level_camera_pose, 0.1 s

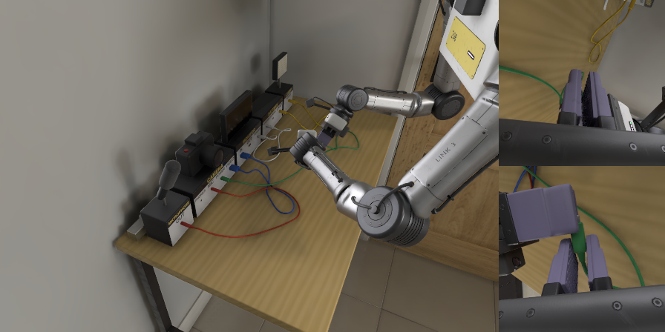R 210 634 903, -55 76 -35, 11 48 87, 14. L 163 628 902, 11 48 87, 6 -88 48, 6. Base. Camera 1493, -1 62 78, 100 2 0
R552659476445576465511548587014 L541657475511548587506412548006 B500500500

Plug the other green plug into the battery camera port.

R552659476445576465511548587000 L541657475511548587506412548000
